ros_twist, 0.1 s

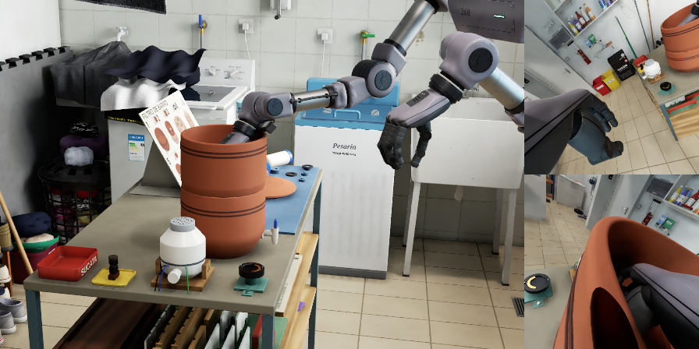R 663 -198 182, -1 14 -99, 100 8 0, 24, tips 15 19 108, 23 73 110, 5 44 65, -12 42 58, -28 39 52. L 530 350 386, 0 0 -100, -94 35 0, 24, tips 15 -27 125, 22 -67 126, 5 -67 125, -13 -66 121, -32 -68 109. Base. Camera 1310 1438 754, -39 -87 -29, -91 41 2

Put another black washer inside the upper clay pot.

right_twist: {linear: {x: 0.003, y: 0.001, z: 0.170}, angular: {x: 0.00, y: 0.00, z: 0.00}}
right_gripper: {position: 0.023}
right_thumb: {thumb_x: 0.000, thumb_y: 0.000, thumb_z: 0.000}
right_index: {index_x: 0.000, index_y: 0.000, index_z: 0.000}
right_middle: {middle_x: 0.000, middle_y: 0.003, middle_z: 0.014}
right_ring: {ring_x: 0.000, ring_y: -0.002, ring_z: 0.013}
right_little: {little_x: 0.001, little_y: -0.002, little_z: 0.013}
left_twist: {linear: {x: 0.000, y: 0.000, z: 0.000}, angular: {x: 0.00, y: 0.00, z: 0.00}}
left_gripper: {position: 0.024}
left_thumb: {thumb_x: 0.000, thumb_y: 0.000, thumb_z: 0.000}
left_index: {index_x: 0.000, index_y: 0.000, index_z: 0.000}
left_middle: {middle_x: 0.000, middle_y: 0.000, middle_z: 0.000}
left_ring: {ring_x: 0.000, ring_y: 0.000, ring_z: 0.000}
left_little: {little_x: 0.000, little_y: 0.000, little_z: 0.000}
cmd_vel: {linear: {x: 0.000, y: 0.000}, angular: {z: 0.00}}
